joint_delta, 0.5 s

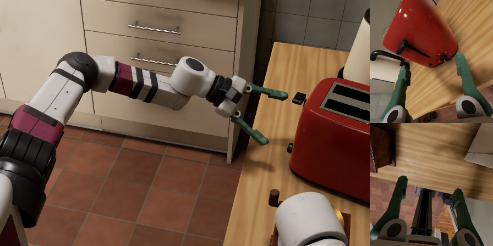R joints 111 -1 4 -156 107 -154, 523 61 207, 0 0 -100, 0 -100 0, 100. L joints -27 86 77 4 20 -133, 438 619 104, 91 1 -40, -21 -84 -50, 100. Torso joints 680. Camera 485 -380 934, -18 74 -65, 97 25 1

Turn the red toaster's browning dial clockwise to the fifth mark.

done
